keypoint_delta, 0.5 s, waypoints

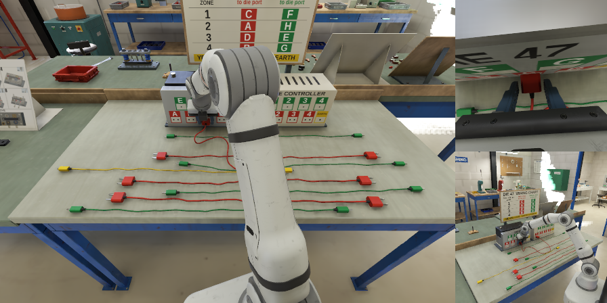R -91 495 726, 0 90 43, 100 0 -1, 43. Base. Camera 550, 0 68 74, 100 0 0

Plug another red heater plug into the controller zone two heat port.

R504461469501501502501501499 B500500500
